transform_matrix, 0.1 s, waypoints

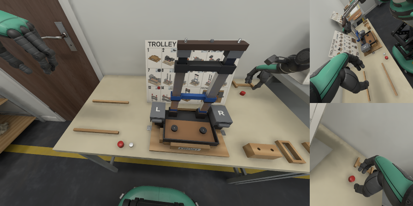R 669 -456 842, -1 0 -100, 100 0 -1, 38, tips 15 20 124, 24 73 125, 7 74 125, -10 40 66, -21 39 59. L 408 335 1061, 0 0 -100, -17 99 0, 38, tips 15 -20 125, 24 -73 125, 7 -74 126, -10 -40 66, -21 -39 60. Base. Head 5 35. Camera 191 8 1194, 66 7 -75, 9 -100 -2
right matrix: 0.001 1.000 -0.010 0.669 1.000 -0.001 0.002 -0.456 0.002 -0.010 -1.000 0.842; gripper: 0.038; thumb: 0.015 0.020 0.124; index: 0.024 0.073 0.125; middle: 0.007 0.074 0.125; ring: -0.010 0.040 0.066; little: -0.021 0.039 0.059
left matrix: -0.986 -0.169 0.002 0.408 -0.169 0.986 -0.001 0.335 -0.002 -0.001 -1.000 1.061; gripper: 0.038; thumb: 0.015 -0.020 0.125; index: 0.024 -0.073 0.125; middle: 0.007 -0.074 0.126; ring: -0.010 -0.040 0.066; little: -0.021 -0.039 0.060
base: 0.000 0.000 0.000
head: 0.089 0.604

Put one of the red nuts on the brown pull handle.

right matrix: 0.002 1.000 -0.003 0.675 1.000 -0.002 -0.002 -0.458 -0.002 -0.003 -1.000 0.837; middle: 0.007 0.073 0.125; ring: -0.010 0.040 0.065
left matrix: -0.985 -0.170 0.012 0.407 -0.170 0.985 -0.002 0.335 -0.012 -0.004 -1.000 1.061; gripper: 0.039; ring: -0.010 -0.040 0.065
